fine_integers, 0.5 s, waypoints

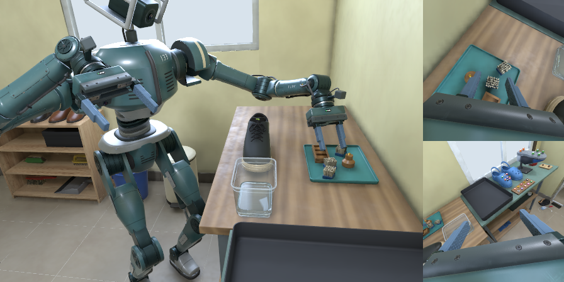R 484 -245 314, 83 15 -53, 18 -98 0, 110. L 611 329 80, 54 -35 -76, -55 -84 0, 54. Base. Camera 1065 -482 517, -72 55 -42, 63 77 -7
48416,-24538,31375,-26699,-2418,-14701,11000,61077,32925,7987,26622,-7889,9723,5439,0,0,0

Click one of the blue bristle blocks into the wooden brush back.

48411,-24539,31378,-26701,-2418,-14701,11000,61013,32500,3487,26267,-8554,9584,5439,9,13,-1
